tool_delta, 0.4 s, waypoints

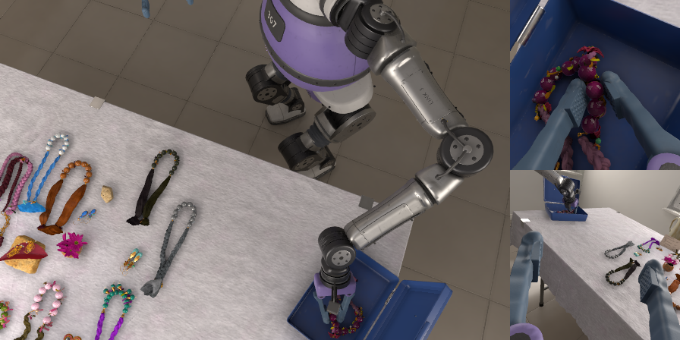R -223 807 774, 36 7 -93, -93 0 -36, 100. L 185 1046 42, 5 77 -63, -100 0 -8, 15. Camera 1825, 0 93 37, 100 0 0

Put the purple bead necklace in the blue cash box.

R500500500 L496500505500500500530
